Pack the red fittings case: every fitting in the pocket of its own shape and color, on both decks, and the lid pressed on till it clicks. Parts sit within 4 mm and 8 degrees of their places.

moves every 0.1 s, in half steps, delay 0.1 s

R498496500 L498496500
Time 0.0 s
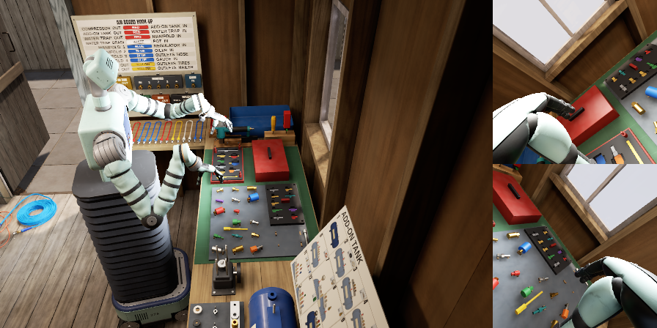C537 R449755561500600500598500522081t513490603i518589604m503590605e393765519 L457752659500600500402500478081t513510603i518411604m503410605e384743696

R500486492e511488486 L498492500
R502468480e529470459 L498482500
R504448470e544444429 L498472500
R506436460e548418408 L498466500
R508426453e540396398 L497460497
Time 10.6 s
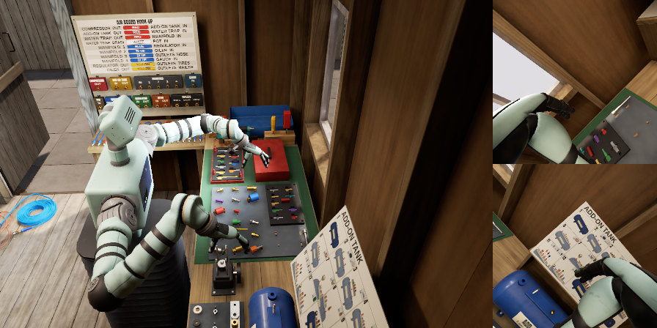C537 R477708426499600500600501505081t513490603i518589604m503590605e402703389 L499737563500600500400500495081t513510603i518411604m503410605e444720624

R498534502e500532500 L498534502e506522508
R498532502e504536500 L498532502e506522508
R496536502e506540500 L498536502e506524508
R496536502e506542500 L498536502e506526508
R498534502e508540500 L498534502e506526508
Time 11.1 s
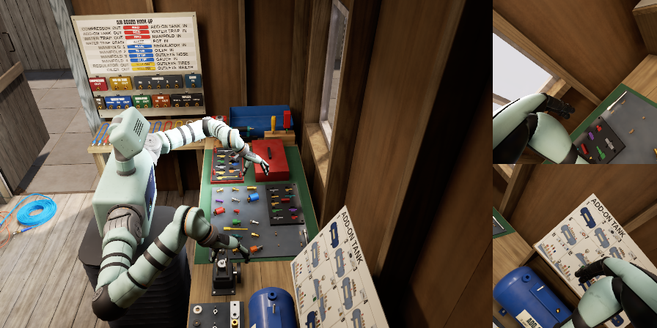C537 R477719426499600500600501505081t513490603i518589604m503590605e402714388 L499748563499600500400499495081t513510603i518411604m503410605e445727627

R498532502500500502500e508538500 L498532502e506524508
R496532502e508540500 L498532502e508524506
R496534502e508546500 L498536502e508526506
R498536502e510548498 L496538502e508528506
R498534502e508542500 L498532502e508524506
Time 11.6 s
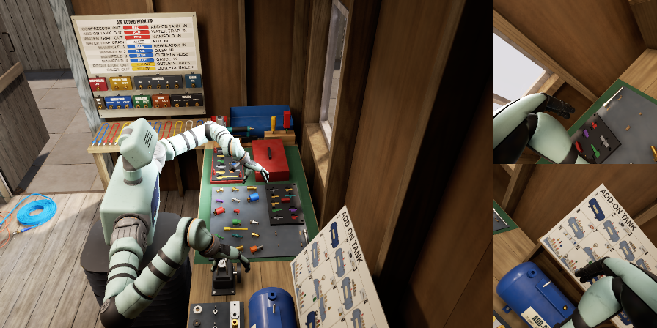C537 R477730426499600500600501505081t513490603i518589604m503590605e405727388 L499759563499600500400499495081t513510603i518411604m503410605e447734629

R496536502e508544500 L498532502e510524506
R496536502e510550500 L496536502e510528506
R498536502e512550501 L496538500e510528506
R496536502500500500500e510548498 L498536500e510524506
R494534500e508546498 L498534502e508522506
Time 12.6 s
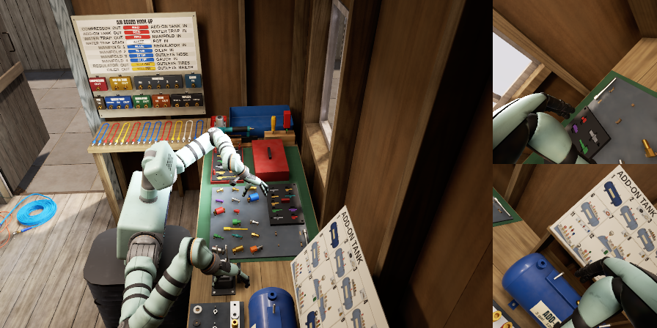C537 R477746426500600500600500505081t513490603i518589604m503590605e409749388 L498776563500600500400500495081t513510603i518411604m503410605e451742632

hold
hold
R498500502
E506498
E527489
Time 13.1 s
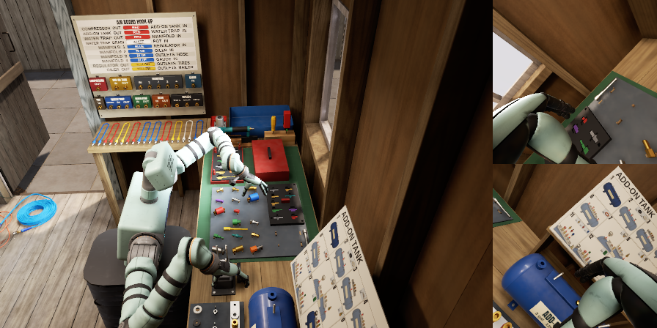C537 R476746426500600500600500505081t513490603i518589604m503590605e409749388 L498775563500600500400500495081t513510603i518411604m503410605e451742632

E558477
E585465
L498498502 E596461
E586465
E557477
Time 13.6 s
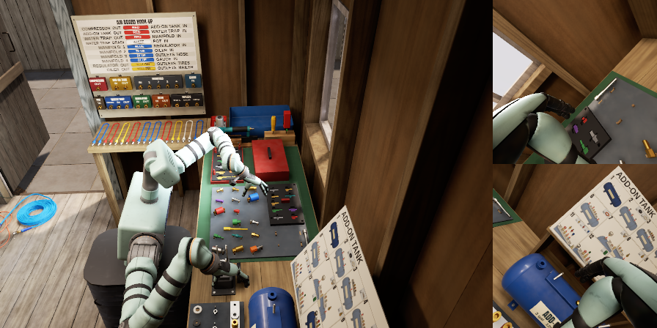C537 R476746426500600500600500505081t513490603i518589604m503590605e409749388 L498775563500600500400500495081t513510603i518411604m503410605e451742632

hold
hold
hold
hold
hold
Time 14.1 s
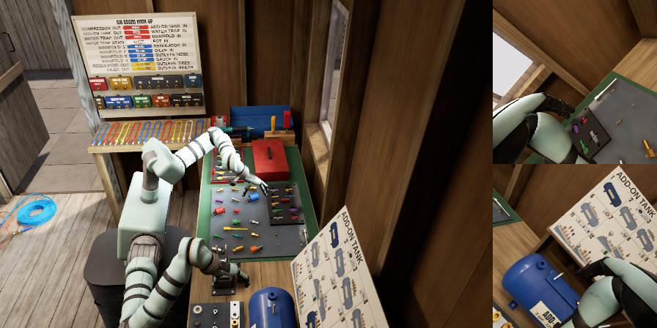C537 R476746426500600500600500505081t513490603i518589604m503590605e409749388 L498775563500600500400500495081t513510603i518411604m503410605e451742632

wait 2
Li499500500m500504500
Li498500500m500524497
Li496500500m501545480
Li496500500m501546466
Lm501528462
Lm500510478
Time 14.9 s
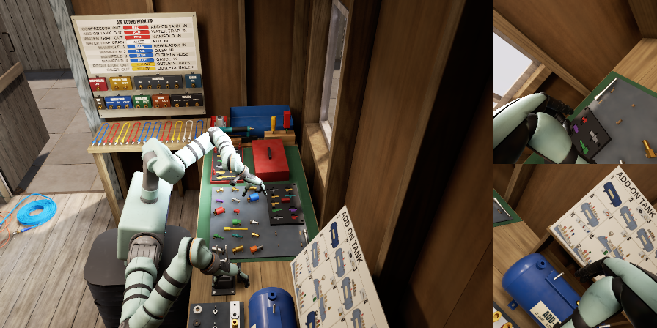C537 R476746426500600500600500505081t513490603i518589604m503590605e409749388 L498775563500600500400500495062t513510603i514412604m504461574e451742632

hold
Lm501501495
hold
L498496499498502499500
L504492493498504496500m500500499
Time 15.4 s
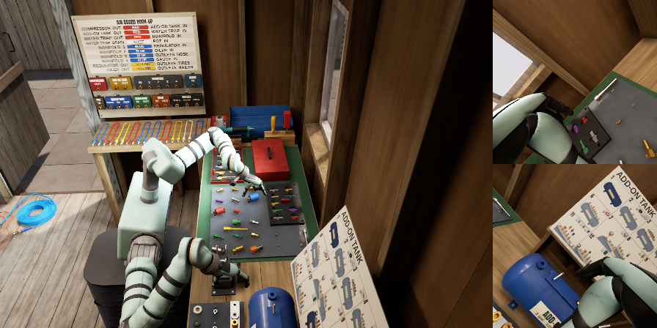C537 R476746426500600500600500505081t513490603i518589604m503590605e409749388 L498775563500600500400500495060t513511603i513412604m506463562e451742632

L511488486496506491500e505500496
L518484476494512482500e503494495
L521476466493516477500e504492493
L525466456492522471500e506496494
L528458447491530466500e507498493
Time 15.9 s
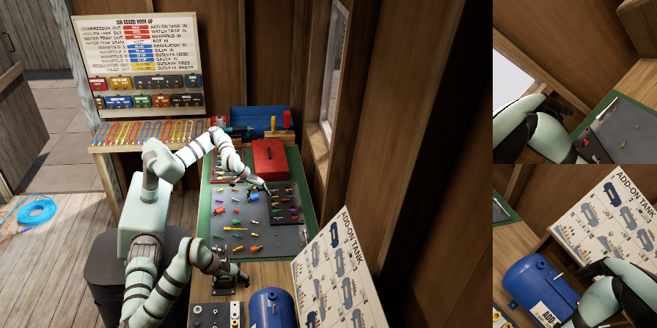C537 R476746426500600500600500505081t513490603i518589604m503590605e409749388 L504770554517598494402517508060t513511603i513412604m505463562e452740630

L529450435491538457500e508498491
L522438427494544449500e507490488
L511430418497552444500e508490486
L496422408501560437500e508490486
L476420403508566430500e510490485
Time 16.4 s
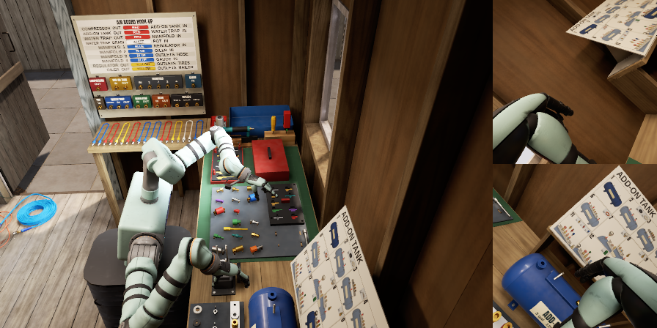C537 R476746426500600500600500505081t513490603i518589604m503590605e409749388 L510752531553580474434559546060t513511603i513412604m505463562e454737626

R496496502 L454424400515572422500e511492483
L429436402521578417500e511494483
L407458407528582414500e509488482
L390484420537584410500e509488478
L381514433545584408500e514488478
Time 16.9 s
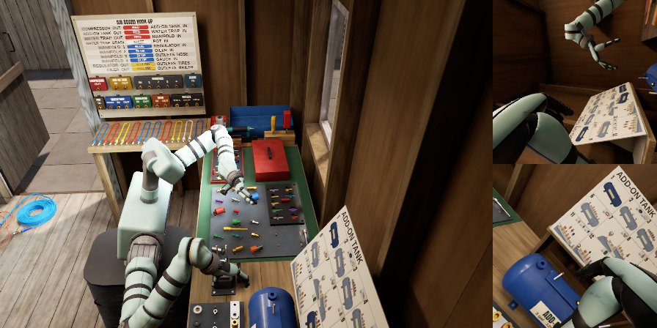C537 R476746426500600500600500505081t513490603i518589604m503590605e409749388 L490738504569539439535556575060t513511603i513412604m505463562e456731621

L387542451550584409500e514484473
L406566470554582413500e515482469
L429580489557578420500
L454588509560574427500
L476586527562570435500e510470454
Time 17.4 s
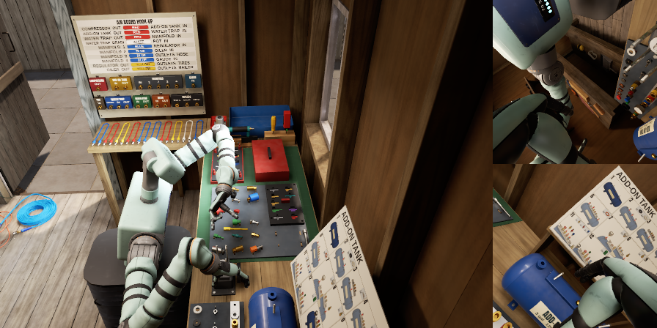C537 R476746426500600500600500505081t513490603i518589604m503590605e409749388 L466756497537531412591469527060t513511603i513412604m505463562e459725612

L492582542564566443500e509472451
L508572555564560450500e505470454
L519556561561554458500e504470453
L523542566562546465500e501472456
L527528566560538471500e499474460
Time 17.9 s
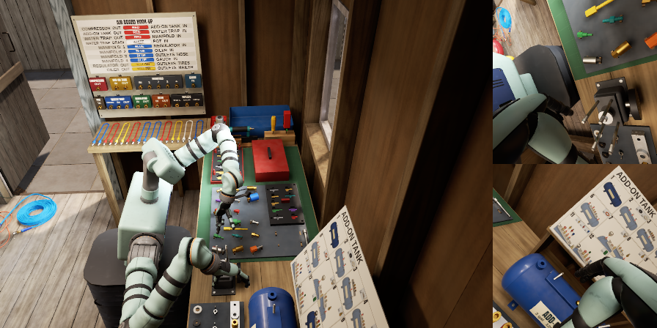C537 R476746426500600500600500505081t513490603i518589604m503590605e409748388 L469776512512568427562438453060t513511603i513412604m505463562e460718601

L529514563554530477500e499478460
L529502556548524483500e497478463
L523496550543518487500e498484468
L517492541537512490500e499488471
L513490532528508494500e498488477
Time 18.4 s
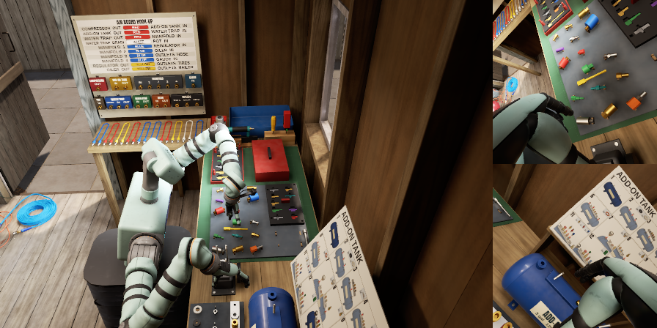C537 R476746426500600500600500505081t513490603i518589604m503590605e409749388 L477778528512590459540458418060t513511603i513412604m505463562e459713593

L509492524519506496500e499492483
L504492517514504497500e498494487
Le500498493
L498498503503500499500
hold
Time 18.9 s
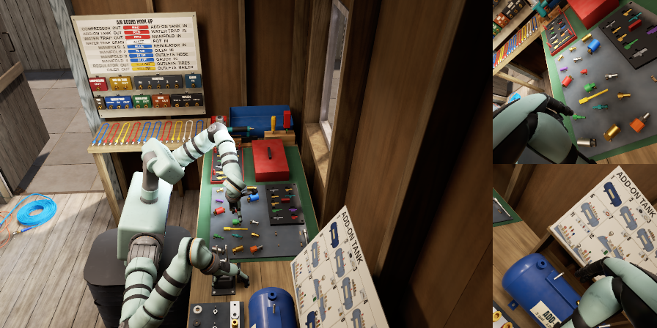C537 R476746426500600500600500505081t513490603i518589604m503590605e409749388 L478777531513594468536466413060t513511603i513412604m505463562e458711591

hold
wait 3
L496496502
L495494504
hold
hold
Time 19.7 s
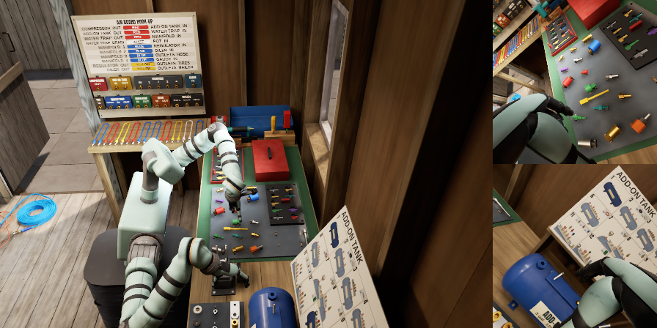C537 R476746426500600500600500505081t513490603i518589604m503590605e409749388 L478777532513594469536466413060t513511603i513412604m505463562e458711591

hold
L493522500t500495501i500506501
L488550497t500489501i500511501
L489576498t500488501i500512501
L493594500t500487500i500508499
L494604501t500488500i500508499
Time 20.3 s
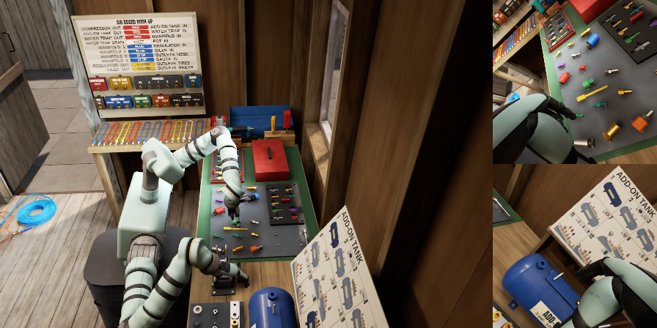C537 R476746426500600500600500505081t513490603i518589604m503590605e409749388 L477790531513594469536466413043t513500605i513425606m505463562e464720590

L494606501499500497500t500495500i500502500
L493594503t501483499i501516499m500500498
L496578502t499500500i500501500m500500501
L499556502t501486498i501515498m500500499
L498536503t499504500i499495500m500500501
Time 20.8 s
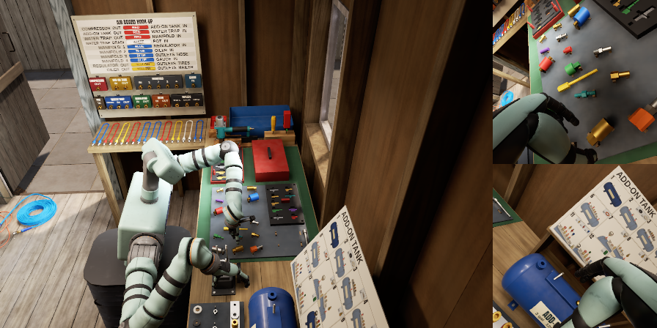C537 R476746426500600500600500505081t513490603i518589604m503590605e409749388 L476817531513594469536466413024t513486604i513435605m505463562e470735586

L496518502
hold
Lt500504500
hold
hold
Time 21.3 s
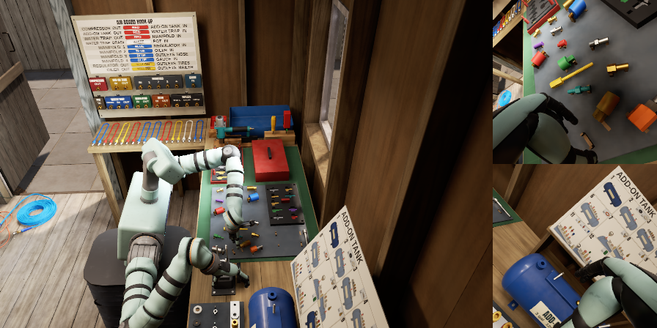C537 R476746426500600500600500505081t513490603i518589604m503590605e409749388 L476821531514594469536466413029t512489604i513432605m505463562e470737586

L497472505500496500500t500497500i500502500
L495448511502486501500t500494500i500505500
L491454518503462502500t501483498i501516498m500500498
L490468527508436503500t500497500i500503500m500501500
L489480533508426505500t500503500i500498500m500500501
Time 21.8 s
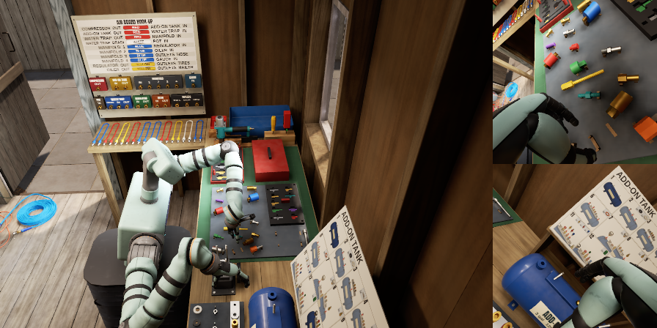C537 R476746426500600500600500505081t513490603i518589604m503590605e409749388 L475812534519595474554468422015t513480604i513441605m505463561e469733591

L489488533507424507500m500500501
L489494533506424509500
L490496531505424508500
L490496531504426509500i500499500
L490498531503426511500
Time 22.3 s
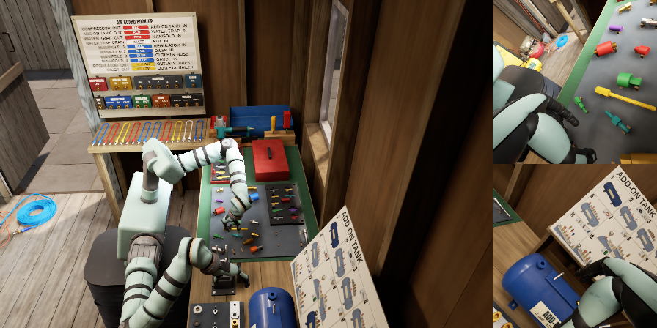C537 R476746426500600500600500505081t513490603i518589604m503590605e409749388 L473810544523597497595477478024t513486604i513436605m505463562e467738604

L490498531501424510500
L492498532500424512500
L492500532498426511500
L492502532496426510500
L493502534495424508500e454512566
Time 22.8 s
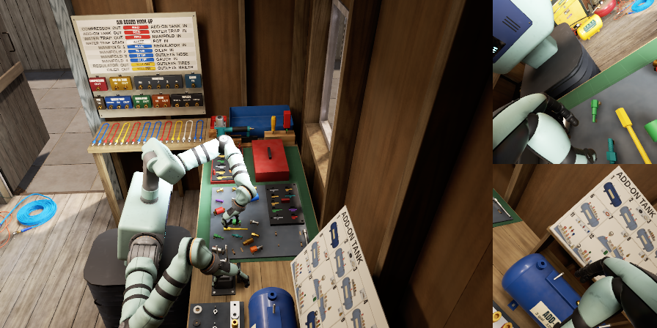C537 R476746426500600500600500505081t513490603i518589604m503590605e409749388 L471811553510599510587486548024t513486604i513435605m505463562e459745623

L493504534493424507500
L491510534493424507500
L491518534493426507500
L492524528491426504500
L493530522491428504500
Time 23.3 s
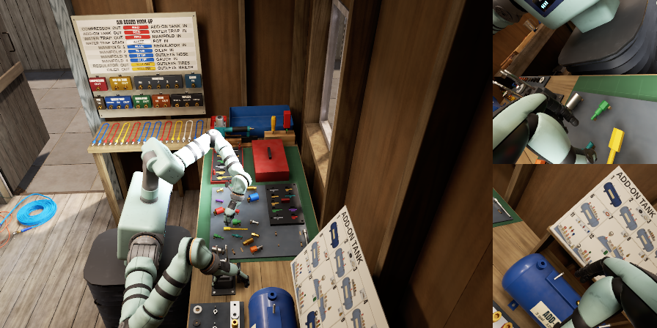C537 R476746426500600500600500505081t513490603i518589604m503590605e409749388 L469814561496600506533495594024t513486604i513435605m505463562e443748640

L496534514493450503500
L496532507496474500500
L499518502498490499500
L497504501500498500500
hold
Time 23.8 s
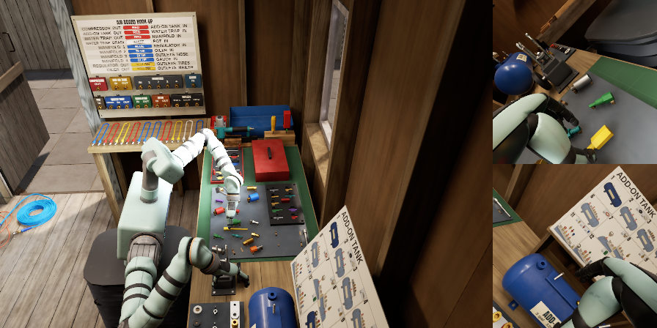C537 R476746426500600500600500505081t513490603i518589604m503590605e409749388 L468822564494600500500500600024t513486604i513435605m505463562e438751644

hold
L491510499t500497500i500502500
L486522500t500495500i500505500
L486528500
L491526499t500496500i500504500
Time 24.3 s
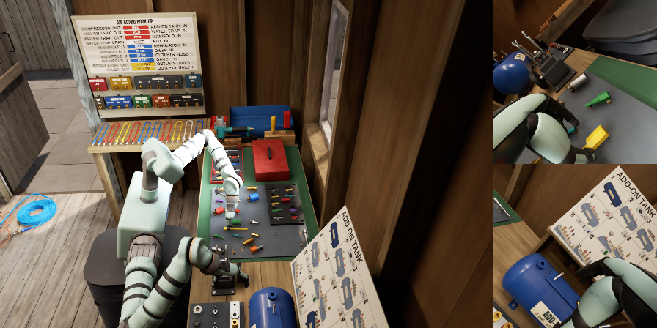C537 R476746426500600500600500505081t513490603i518589604m503590605e409749388 L466826564494600500500500600020t513483604i513438605m505463562e438753644

L494520501t500496500i500505500
L497512501
L497504501t500497500i500505500
Lt500497500i500505500
Lt500497500i500505500
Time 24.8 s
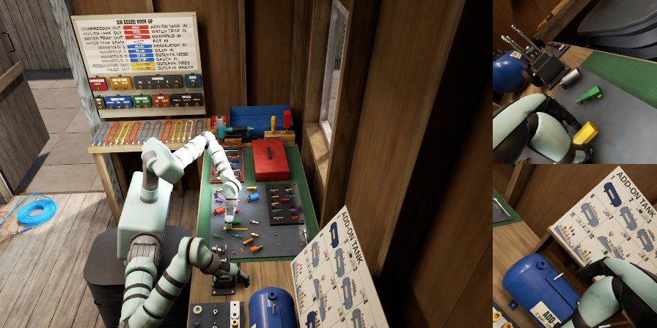C537 R476746426500600500600500505081t513490603i518589604m503590605e409749388 L465830564494600500500500600012t513479604i513444605m505464562e438755644

Lt500496500i500505500
L500498500i500505500
Lt499496500
Lt500497499i501504498
Lt501491497i502509496m500500498
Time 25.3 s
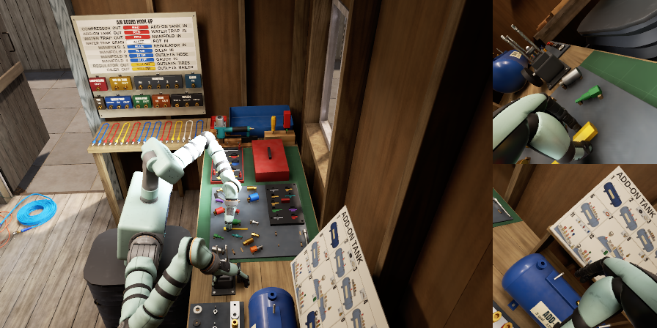C537 R476746426500600500600500505081t513490603i518589604m503590605e409749388 L466830564494600500500500600007t513476605i513449606m505463562e438755644

Lt501487496i502513495m500500497
Li502512496
L497484501m500500497
L496462502m500500497
L496440514
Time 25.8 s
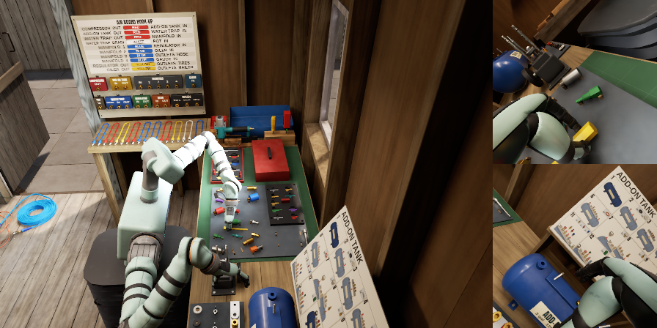C537 R476746426500600500600500505081t513490603i518589604m503590605e409749388 L466828564494600500500500600006t513475604i514450605m505463559e437753645

L493424534
L487428558498500499500t502487496m500500497
L484446587
L481466606501498498500
L481484613m500500498
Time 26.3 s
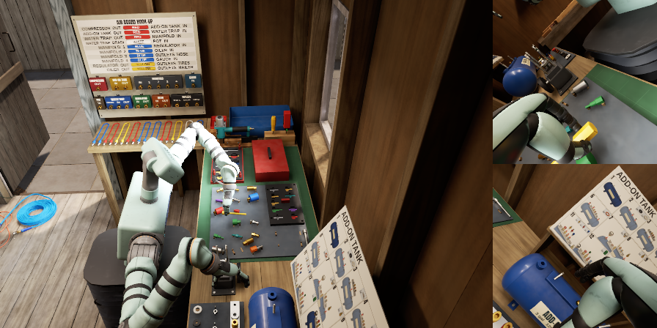C537 R476746426500600500600500505081t513490603i518589604m503590605e409749388 L463811579495600499500501600006t513475604i514450605m505463555e417742652

L480496615501500498500
L480498615
L479498617
L481500618501500498500
L479500617
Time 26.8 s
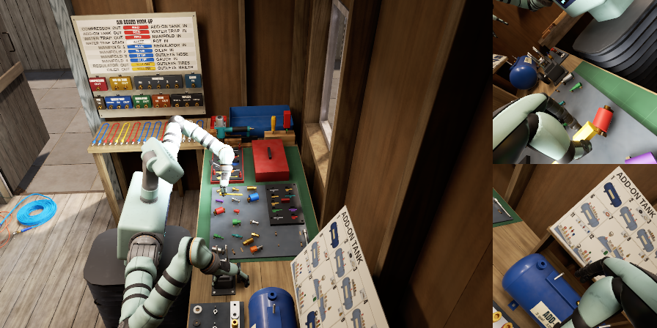C537 R476746426500600500600500505081t513490603i518589604m503590605e409749388 L459810611497600499499501600006t513475604i514450605m506463553e398735653

L480498615503500499500
L480500615503500499500
L479500617501498498500
L479504614
L481514610503500499500
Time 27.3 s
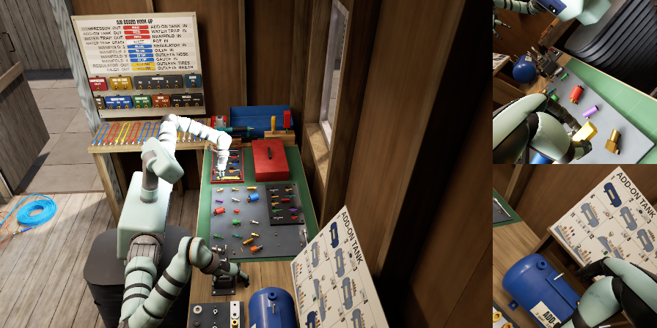C537 R476746427500600500600500505081t513490603i518589604m503590605e409749388 L454810643499600498498502600006t513475604i514450605m506463553e395734653

L482532593
L489550564503500499500
L491552537
L495542516
L496526502
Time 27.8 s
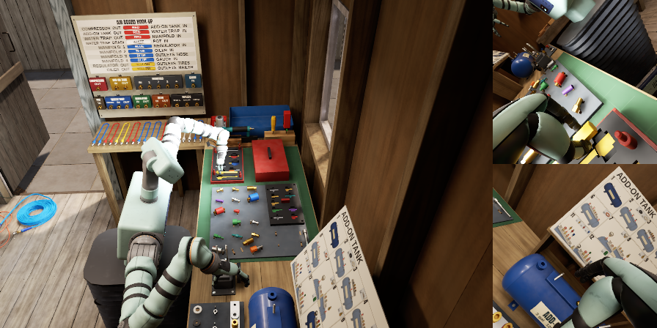C537 R476746427500600500600500505081t513490603i518589604m503590605e409749388 L452821661500600499498501600006t513475604i514450605m506463553e402740655

L497508501503500499500
hold
L498498499
hold
L498498499501498498500
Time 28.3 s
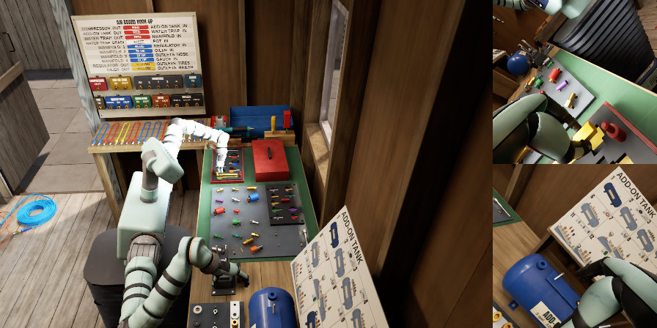C537 R476746427500600500600500505081t513490603i518589604m503590605e409749388 L452824662500600500498500600006t513475604i514450605m506463553e402741655

L497500498501496494500
L496504500500496493500
L496510500
L498510499
L498508499
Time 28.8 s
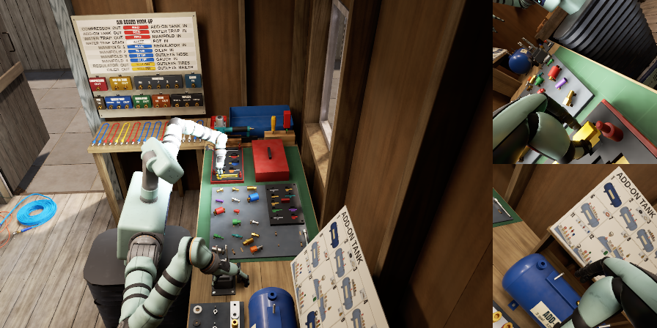C537 R476746427500600500600500505081t513490603i518589604m503590605e409749388 L451826662504600500495500600006t513475604i514450605m506463553e401741655

hold
L498498499
hold
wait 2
Lt503488497m500499499
L499496497
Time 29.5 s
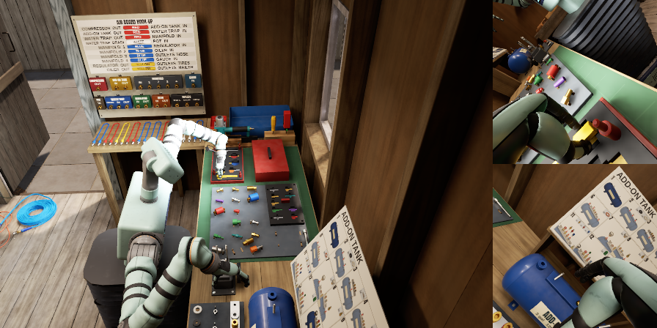C537 R476746427500600500600500505081t513490603i518589604m503590605e409749388 L451827662504600500495500600006t514475604i514450605m506463553e402741655

hold
L499498497
hold
L498496499
hold
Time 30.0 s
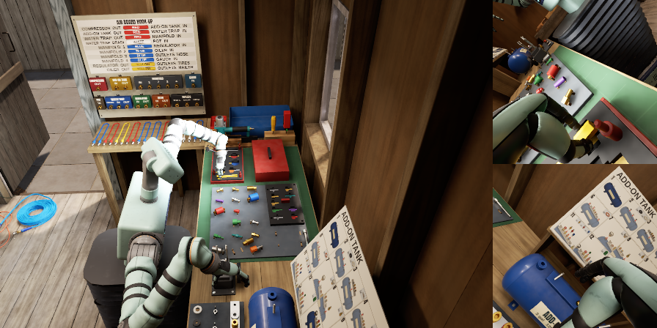C537 R476746427500600500600500505081t513490603i518589604m503590605e409749388 L452827661504600500495500600006t515475604i514450605m506462552e402741655

L498496499500508500500
L501494498501514498500t500488496
L501496498
hold
L498498499500502500500
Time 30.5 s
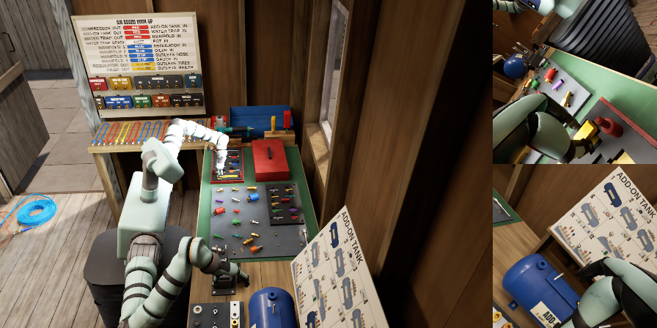C537 R476746427500600500600500505081t513490603i518589604m503590605e409749388 L452827661504600500502500600006t515475604i514450605m506462552e402742655

L498498499
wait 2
L497498501t500494498i501506498
L497498501503500499500t500499500i500501500
Lt500501500i500499500
L498494499503500499500t500501500i500498500
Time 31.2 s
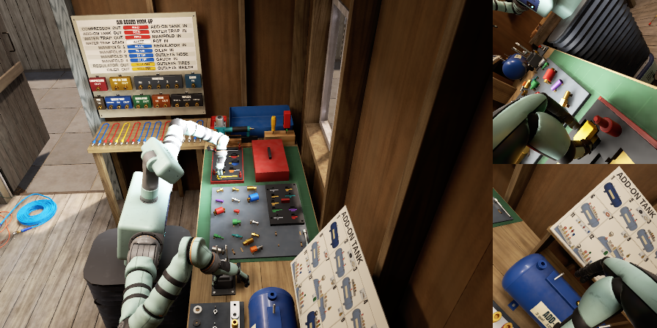C537 R476746427500600500600500505081t513490603i518589604m503590605e409749388 L452827661504600501503499600008t515476604i514449605m506462552e402742655

Lt500502500i500498500
L498488499t500503500i500497500
L499466497t500508500i500490500m500501504
L502442489503498499500t499513500i499485500m500502506
L511430460504494500500t498510500m500501507
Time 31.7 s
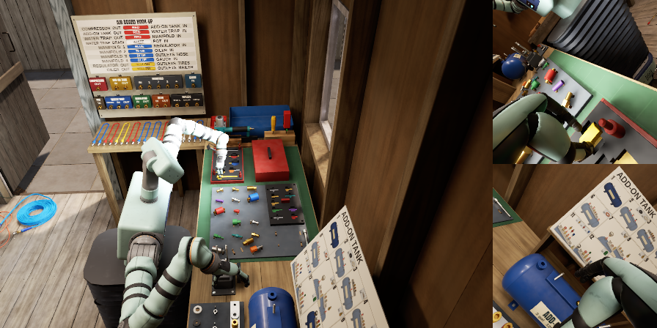C537 R476746427500600500600500505081t513490603i518589604m503590605e409749388 L452822661505600502502497600016t514481604i514442605m506463554e399738654

L523432429504494500500m500500505
L535454406504492500500i500497500m500499504
L542478392505490503500t500501500
L543492385506490501500t500501500m500500502
L544496384506490501500
